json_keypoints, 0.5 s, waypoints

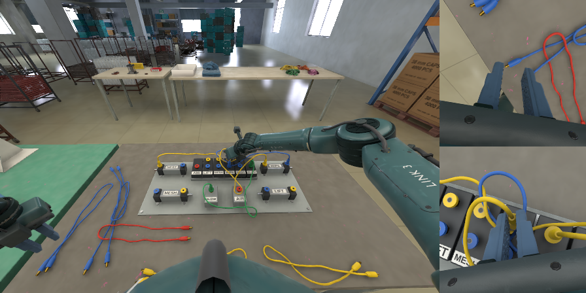R 652 -67 90, 54 30 -79, 49 -87 0, 10. L 268 450 152, 0 0 -100, 77 -64 0, 24. Base. Head -2 39. Camera 114 -2 585, 78 -2 -63, -3 -100 0
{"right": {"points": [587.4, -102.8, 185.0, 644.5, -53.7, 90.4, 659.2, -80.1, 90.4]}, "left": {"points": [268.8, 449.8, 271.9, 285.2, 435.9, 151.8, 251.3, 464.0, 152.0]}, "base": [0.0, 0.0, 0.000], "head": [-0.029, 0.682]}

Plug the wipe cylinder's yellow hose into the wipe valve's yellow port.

{"right": {"points": [588.1, -102.6, 183.3, 641.5, -47.7, 88.3, 663.0, -86.3, 88.4]}, "left": {"points": [269.7, 449.7, 271.5, 286.0, 435.9, 151.4, 252.1, 464.0, 151.7]}, "base": [0.1, 0.0, 0.000], "head": [-0.028, 0.682]}
